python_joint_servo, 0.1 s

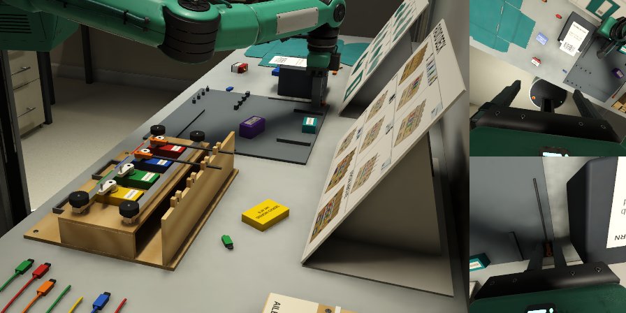R joints 76 17 -78 62 -106 90 -120, 737 -105 19, 2 0 -100, 28 96 0, 20. L joints 117 31 -95 95 -66 97 -115, 563 112 318, 0 0 -100, 0 -100 0, 110. Torso joints 555. Base. Camera 526 -1298 431, 2 90 -43, 100 0 3
right.servo_j([1.334, 0.295, -1.353, 1.089, -1.857, 1.579, -2.088])
right.gripper.move(0.020)
left.servo_j([2.046, 0.533, -1.653, 1.659, -1.152, 1.693, -2.005])
left.gripper.move(0.110)
torso.move(0.555)
base.move(0.000, 0.000, 0.000)

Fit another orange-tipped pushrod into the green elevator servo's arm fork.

right.servo_j([1.334, 0.293, -1.353, 1.089, -1.857, 1.579, -2.088])
right.gripper.move(0.000)
